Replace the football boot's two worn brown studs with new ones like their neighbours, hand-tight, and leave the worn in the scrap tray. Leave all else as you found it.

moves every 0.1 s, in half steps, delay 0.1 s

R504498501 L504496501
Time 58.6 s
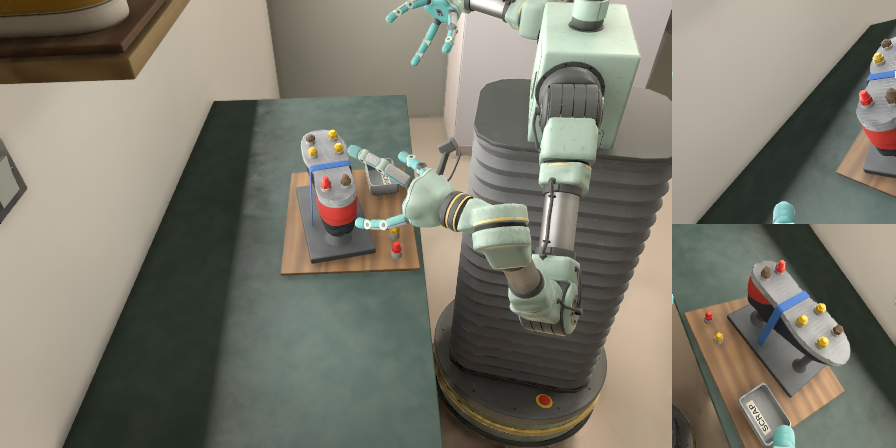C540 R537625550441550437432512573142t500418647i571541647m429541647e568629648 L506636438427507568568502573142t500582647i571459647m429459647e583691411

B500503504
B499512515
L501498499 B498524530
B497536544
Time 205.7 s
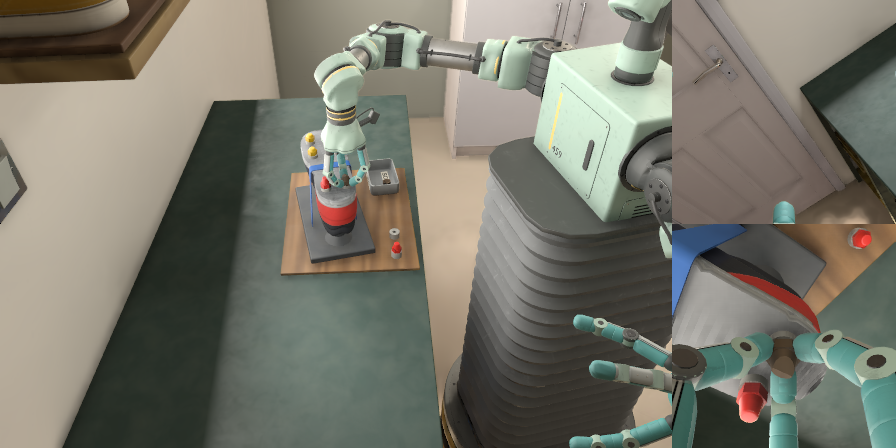C540 R492675492500600500522500402014t500484646i513508646m487507646e520628556 L561636337404507527527502596142t500582647i571459647m429459647e642691349

R503496503499442501500t500512494m516492491
R500496503499416501500t500513493i484489490m518493490
R500496503500400500500t500515492i483486488m521492488
R500496503500416500500t500517491i482484486m524492486
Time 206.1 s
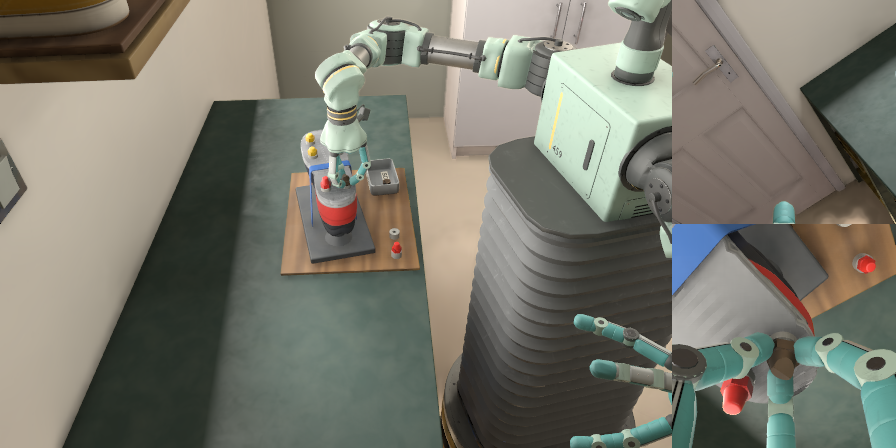C540 R493675492500600499554499416014t500484646i511509646m486505646e520626557 L562636337404507527527502596142t500582647i571459647m429459647e642691349

Rt500517491i480483485m524491485
Rt500515492i483486487m521492487
R500496503499494501500t500516491i479486485m521489486
Rt500517491i478486485m522488486
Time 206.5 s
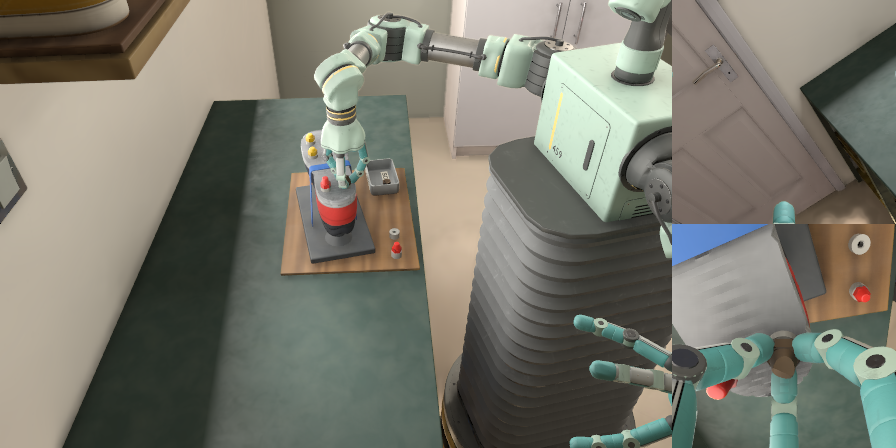C540 R492675492500600500576499435014t500484645i513507646m488507646e520624557 L561636337404507527527501596142t500582647i571459647m429459647e642691349

Ri478486484
hold
R503494503t500509496i488492493m512494494
R503492503500502500500t500499500i500499500m501500500
R501488504500508500500i501500500m499500500
R501484504500516500500
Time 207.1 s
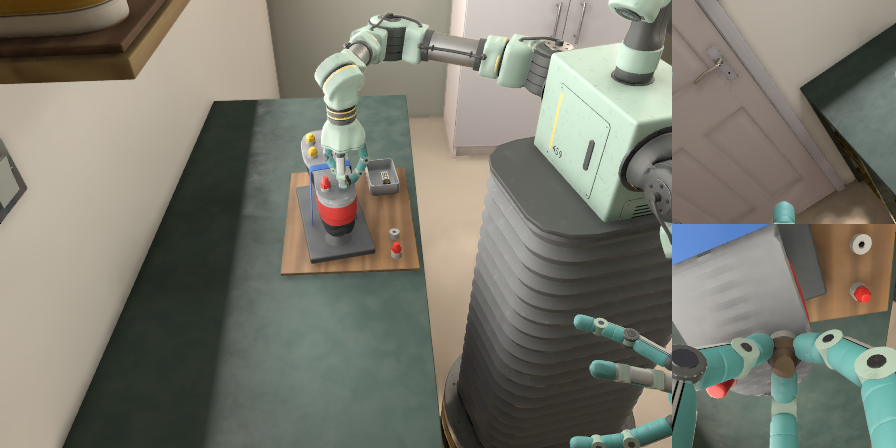C540 R492675492500600499577499436014t500484646i513508646m487508646e520624557 L561636337404507527527502596142t500582647i571459647m429459647e642691349

R503484503500518500500
R503488503
Rt500501500m502499499
Ri501501500m500501500
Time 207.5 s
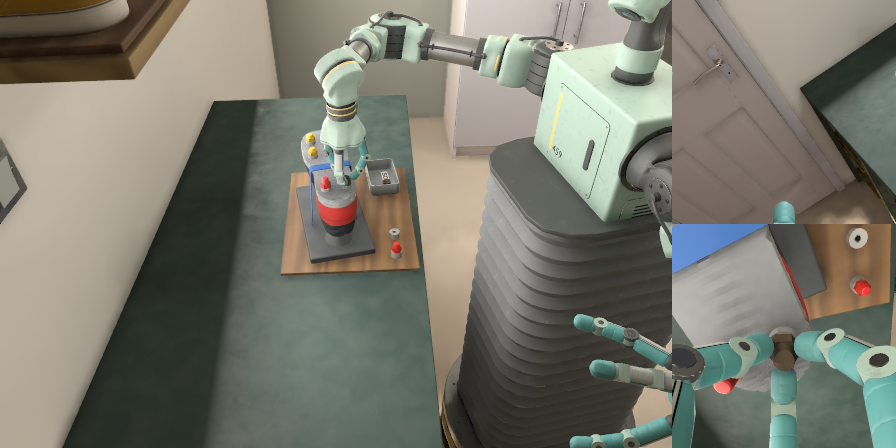C540 R492673492500600499571499430017t500483645i514508646m486508646e520623557 L561636337404507527527502596142t500582647i571459647m429459647e642691349

hold
hold
Rt500503501i496498500m503498500
R501498501500498500500i496498500
Rt500503501i496498500
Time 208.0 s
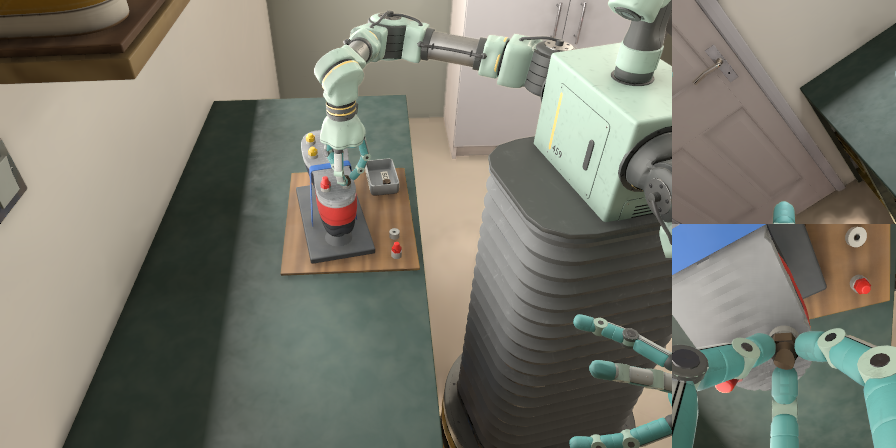C540 R492672492500600499571499429014t500485646i514508646m487508646e520623557 L561636337404507527527502596142t500582647i571459647m429459647e642691349

R501498501500492500500t500501500i499500500m500499500
R503498503500468500500t500504498i494496497m505496497
R503498503500438500500t500509495i489493493m511493494
R503498503500404500500t500511494i486492492m514492492
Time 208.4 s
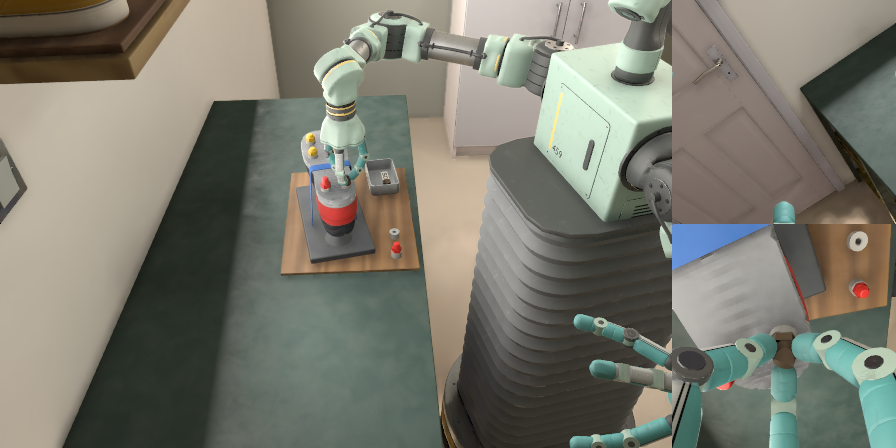C540 R492672492500600499577499436012t500486647i512507647m488507646e520622557 L561636337404507527527502596142t500582647i571459647m429459647e642691349

R501498501500380503500
R501498501499366501500i488492493
R503498503499358501500
R503498503500356500500
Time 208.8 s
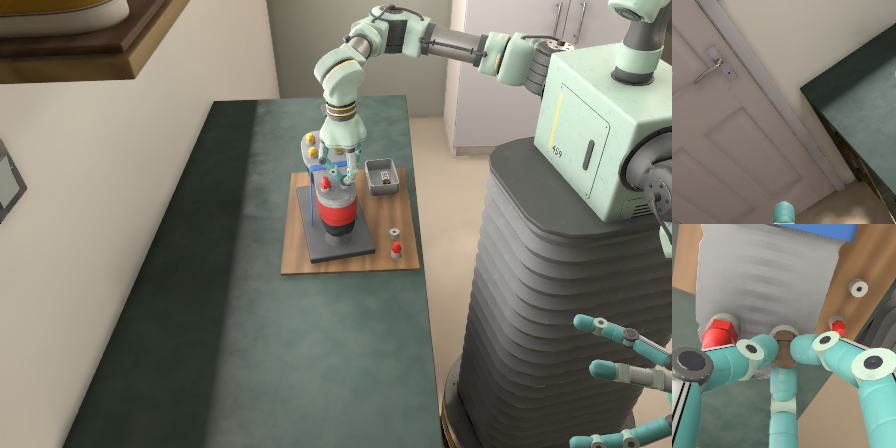C540 R492672492500600499600500496010t500487646i511507646m489506646e521619557 L561636337404507527527502596142t500582647i571459647m429459647e642691349

R501498501501356501500
R501498501501356501500
R501498501499356501500
R503498503499356501500
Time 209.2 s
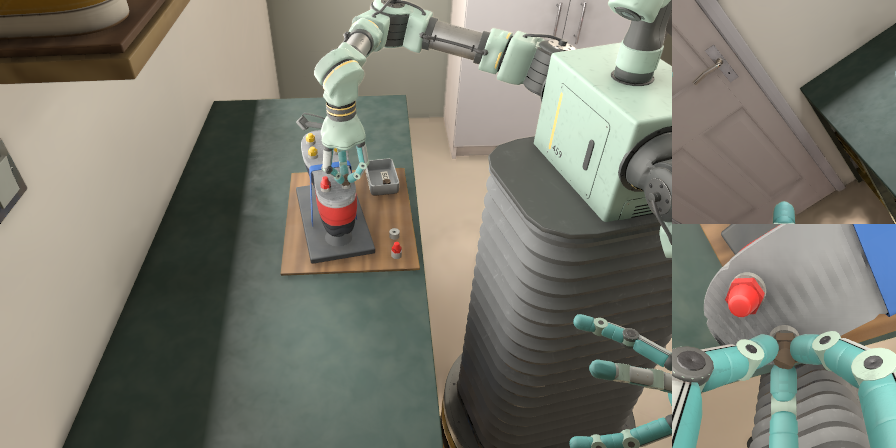C540 R492672492500600500573500569010t500487646i511507646m489506646e522614556 L561636337404507527527502596142t500582647i571459647m429459647e642691349

R503498503499356501500
R503498503500354500500
R501498501500354500500
R501498501500354500500
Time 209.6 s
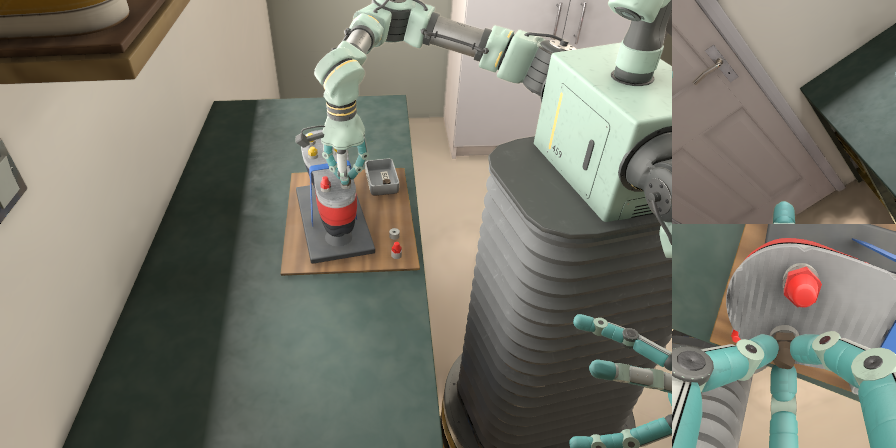C540 R492672492500600500500500600010t500487646i511507646m489506646e522611556 L561636337404507527527502596142t500582647i571459647m429459647e642691349

R501498501499356501500
R503498503499356501500
R501498501499356501500i489491493m514494493
R501498501500356500500
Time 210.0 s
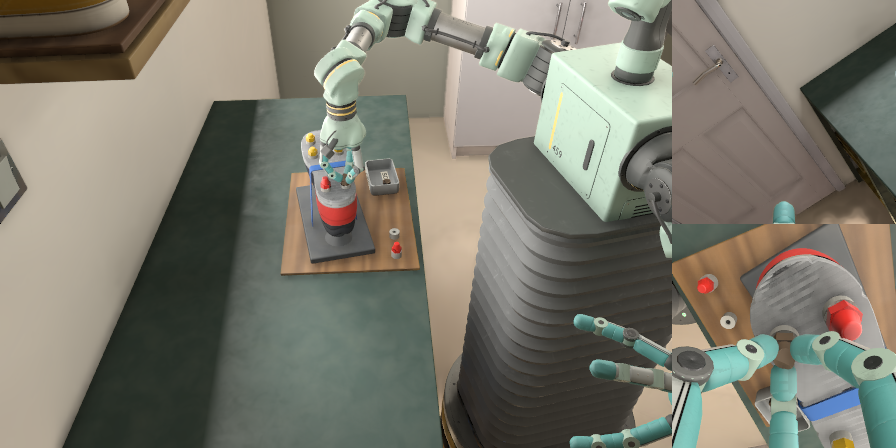C540 R492672492500600499428500570010t500487646i511507646m489506646e523608556 L561636337404507527527502596142t500582647i571459647m429459647e642691349

R501498501500356500500
R501498501500356500500
R501498501499362501500
R501498501499400501500
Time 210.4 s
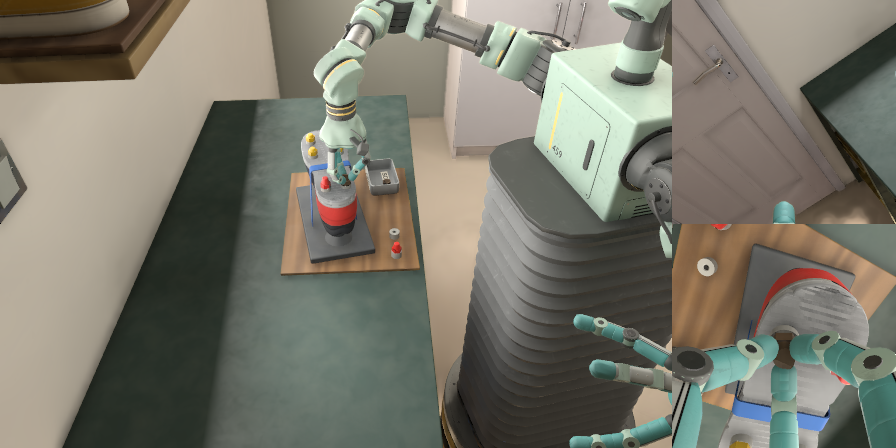C540 R492672492500600500400500497010t500487646i511506646m489507646e524606555 L561636337404507527527502596142t500582647i571459647m429459647e642691349

R501498501499442501500
hold
hold
hold
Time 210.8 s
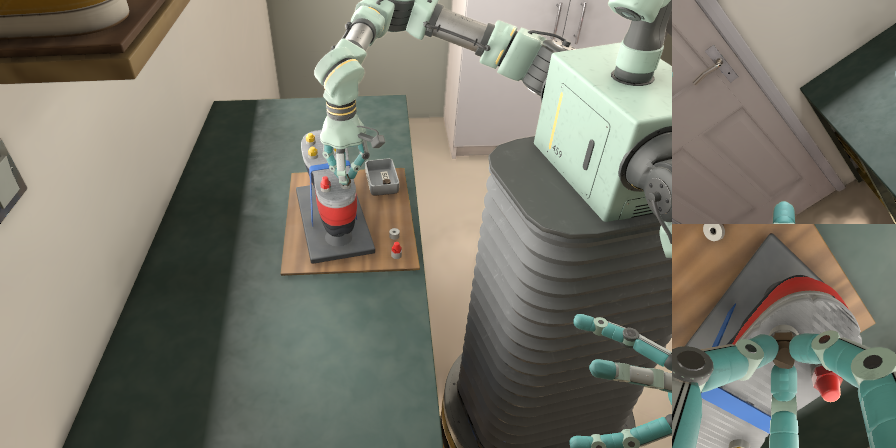C540 R492672492500600499407499463010t500487646i512506646m489506646e524604555 L561636337404507527527502596142t500582647i571459647m429459647e642691349

hold
R503498503500502500500t500505498i494496497m507497497
R503498503500504500500t500501500i499500500m501500500
R501498501500510500500t500498500i501501500m499501500
R501498501500524500500t500497500i502501500m498501500
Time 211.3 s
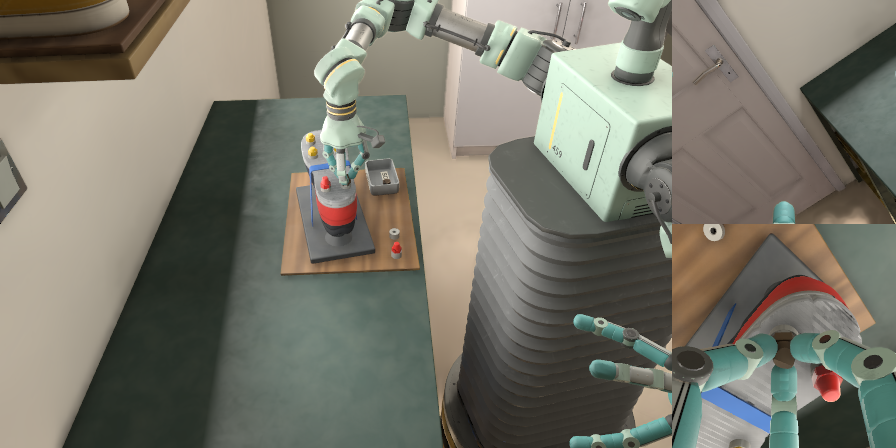C540 R492672492500600499407500464012t500486647i512507647m488507647e524604555 L561636337404507527527502596142t500582647i571459647m429459647e642691349

R501500501500560500500i502501499m498501499
R503498503500598500500
R503498503500628500500
R501498504499640499500
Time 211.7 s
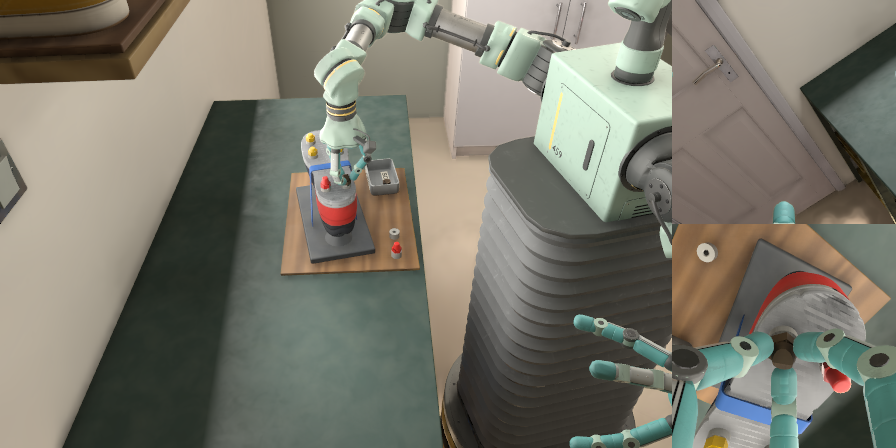C540 R492672492500600500400500498017t500483647i514508646m486508646e524605555 L561636337404507527527502596142t500582647i571459647m429459647e642691349

R501498504499644499500t500499500i501501501m499501501
R501498504499644499500
R501498501500644500500t500499500i501501501m498501501
R503498503500644500500
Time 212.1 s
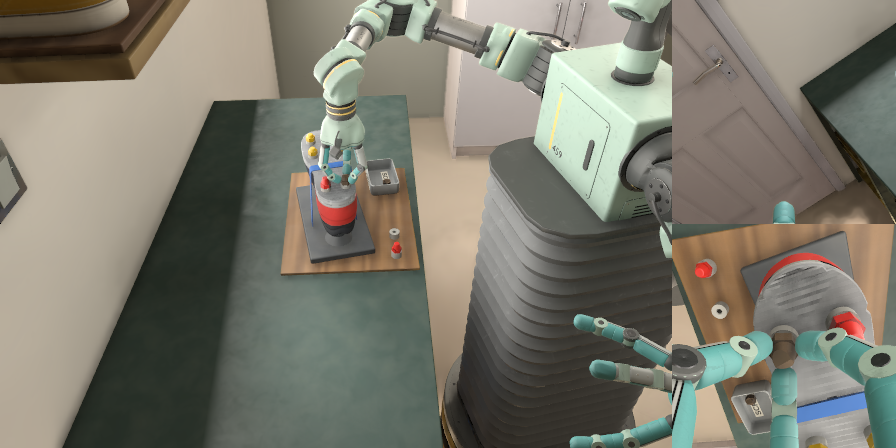C540 R492672492500600499429501570019t500482647i515509646m485509647e523607556 L561636337404507527527502596142t500582647i571459647m429459647e642691349

R501498501500644500500
R503498503500646500500
R503498503500646500500
R503498503500646500500
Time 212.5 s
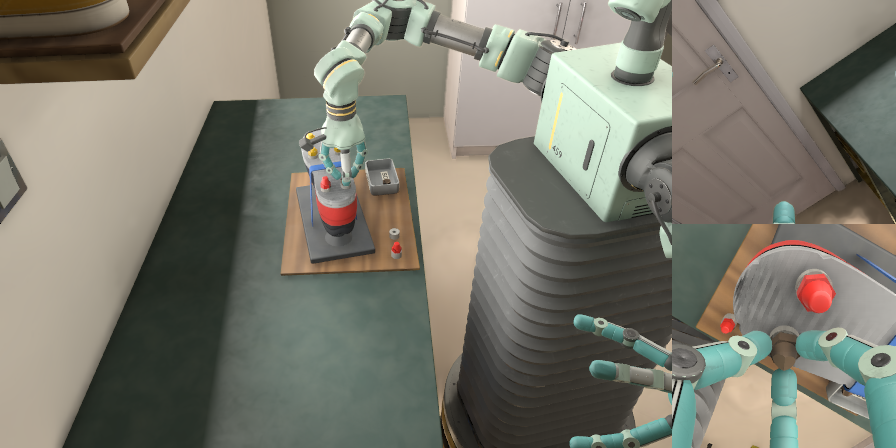C540 R492672492500600500501500600020t500482647i515509647m484509647e523610556 L561636337404507527527502596142t500582647i571459647m429459647e642691349

R503498503500644500500
R503498503499644499500
R503498503499644499500
R500498503500644500500
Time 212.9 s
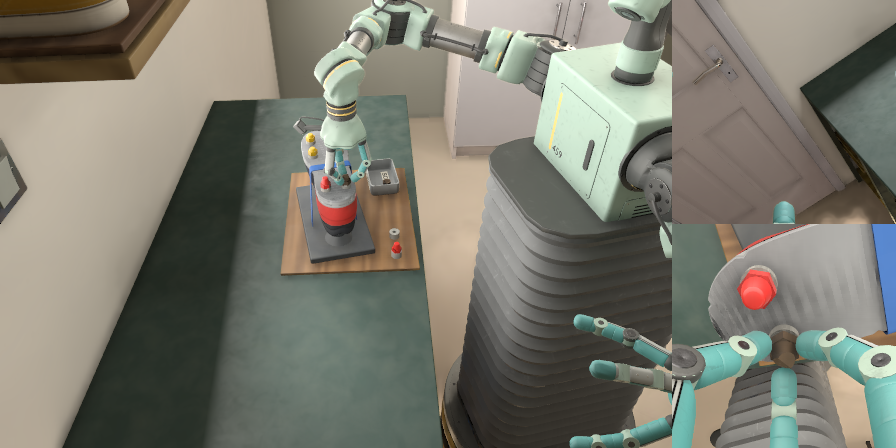C540 R493672492500600500566500575020t500482647i515509647m484509647e522613556 L561636337404507527527502596142t500582647i571459647m429459647e642691349

R500498503500644500500e493528496
R501498501500646500500
R501498501500646500500
R503498503500646500500
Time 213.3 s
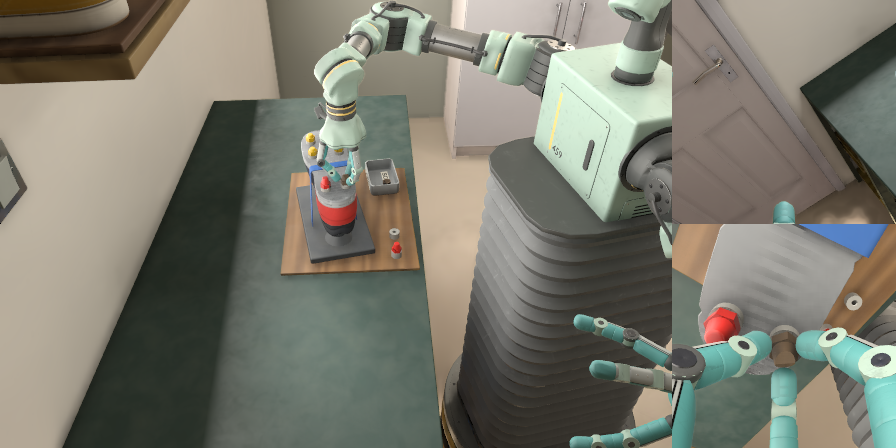C540 R492672492500600500600500505020t500482647i515509647m484509647e521617557 L561636337404507527527502596142t500582647i571459647m429459647e642691349

R503498503500644500500
R503498503499644499500
R503498503499644499500
R501498501499638499500
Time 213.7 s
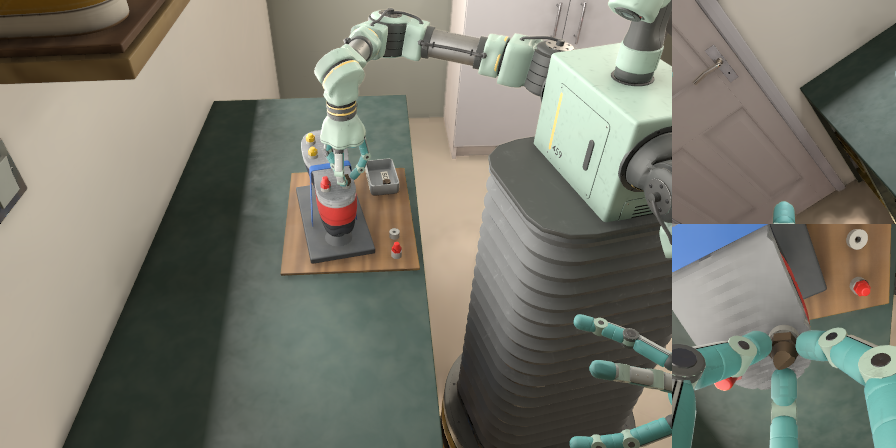C540 R492672492500600500565500424020t500482647i515509647m484509647e521621557 L561636337404507527527502596142t500582647i571459647m429459647e642691349

R501498501500600500500
R501498501500556500500
hold
hold
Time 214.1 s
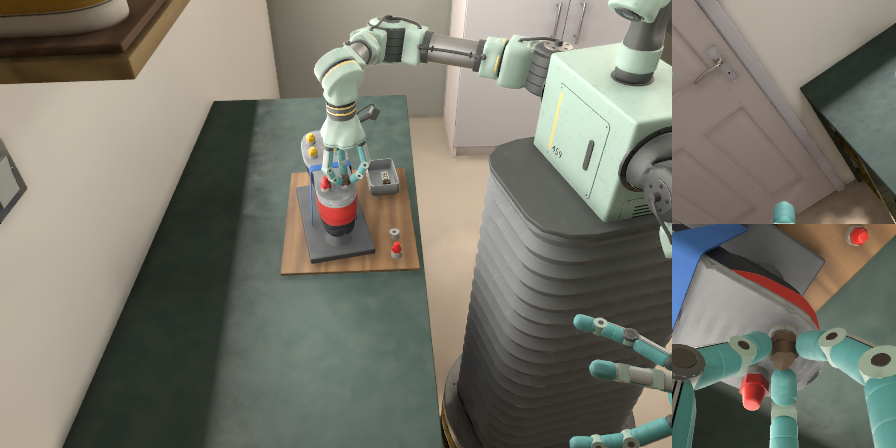C540 R492672492500600499519499402020t500482647i515509647m484509647e520625556 L561636337404507527527502596142t500582647i571459647m429459647e642691349

hold
hold
Rt500505500i496497500m505497500
R501498504500498500500
Rt500505500i495497500m505497500
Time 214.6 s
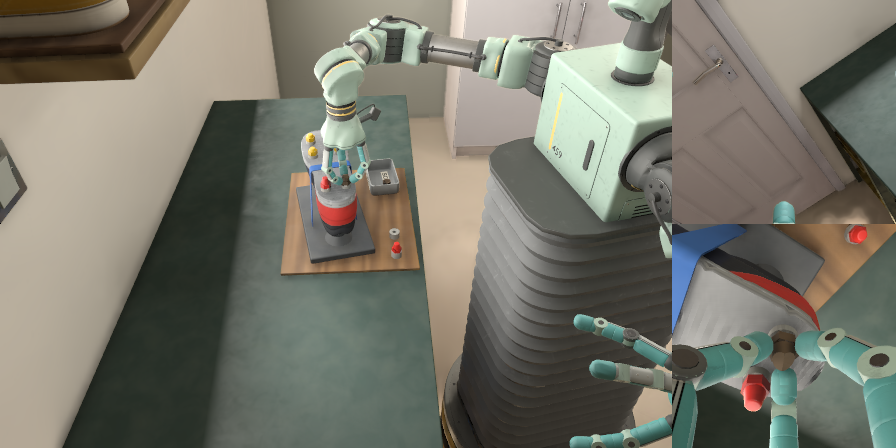C540 R492672492500600499517499401019t500483647i515509647m485509647e520625556 L561636337404507527527502596142t500582647i571459647m429459647e642691349

R503498503500492500500t500501499i499499499m501499499
R503498503500468500500t500505497i493496496m506496496
R501498501500438500500t500506497i492495495m508495495
R501498501500406500500m508496496
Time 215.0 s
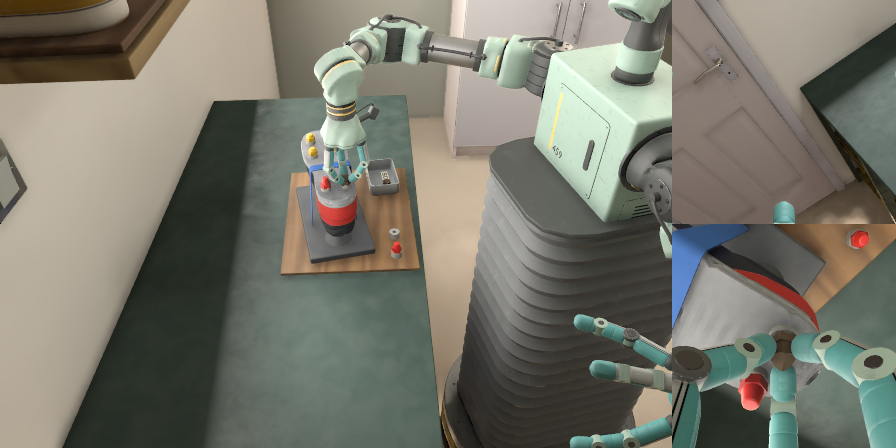C540 R492672492500600500526500403012t500486646i512507646m488507646e520624556 L561636337404507527527502596142t500582647i571459647m429459647e642691349

R503498503499384501500t500506497m508496496
R501498504499370501500t500507497i492495496m509496496
R501498504499364501500t500508496i491494495m510496495
R501498501501362501500t500509496i490493495m511495495
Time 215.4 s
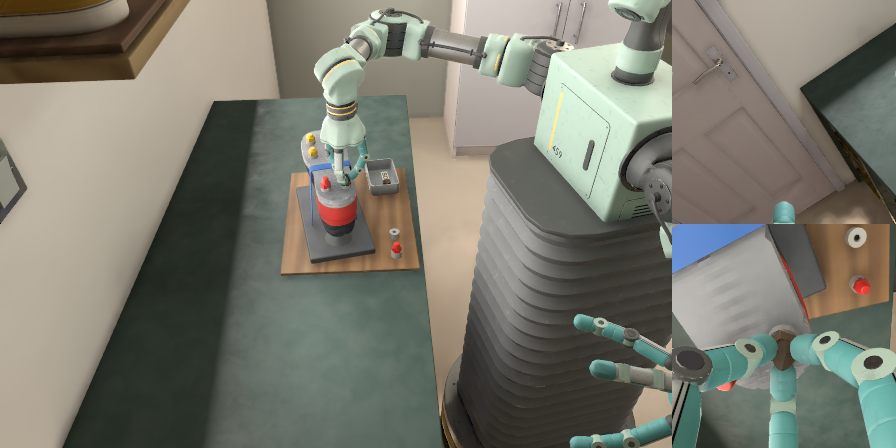C540 R492672492500600499578499437010t500486646i511507646m488506646e521621557 L561636337404507527527502596142t500582647i571459647m429459647e642691349

R501498501501362501500i489492494m512494494
R501498501501362501500t500510495i488492493m512493493
R500500503499362501500t500511494i487492492m513493492
R500500503499362501500
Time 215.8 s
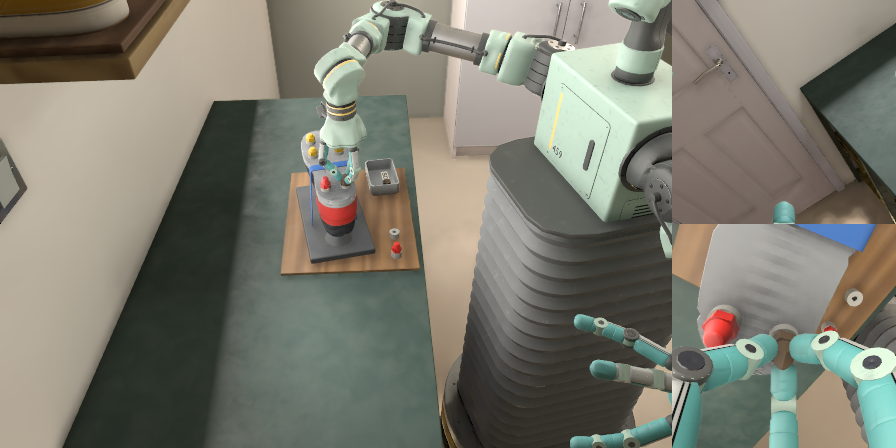C540 R493672492500600500600500509010t500487646i511506646m489506646e521616556 L562636337404507527527502596142t500582647i571459647m429459647e642691349

R500498503499362501500
R500498503500362500500
R501498501500362500500
R501498501499362501500
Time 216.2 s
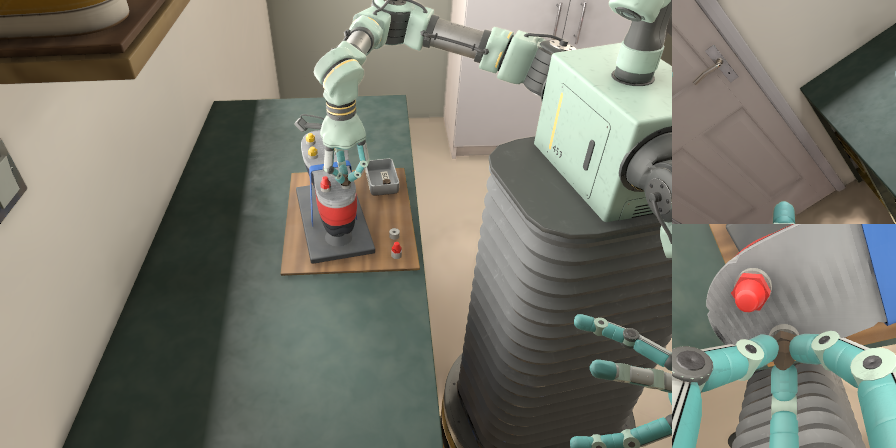C540 R492672492500600500565500576010t500487646i511506646m489507646e522613556 L562636337404507527527502596142t500582647i571459647m429459647e642691349

R501498501499360501500
R503498503499360501500
R501498501499360501500
R501498501499362501500
